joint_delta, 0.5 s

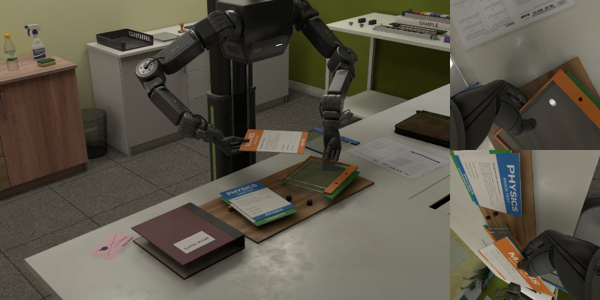R joints -40 56 18 100 -48 44 -92, 402 -379 149, 69 69 21, 15 15 -98, 0, tips 13 34 104, 18 44 104, 4 44 105, -10 42 102, -23 40 91. L joints 57 3 -85 63 -125 58 -14, 547 -121 47, 28 -78 -56, 2 -58 82, 24, tips 12 -21 104, 18 -58 105, 4 -58 105, -10 -58 102, -23 -60 92. Torso joints 753. Base. Camera 1725 -1573 920, -70 58 -41, 65 76 -3

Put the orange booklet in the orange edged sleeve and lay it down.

R501498500499501501498501t502538474i497474483m500494497r501496498l500500500 L491509496502496489497499t500500500i500500500m500501500r500500500l500501500 B500500500
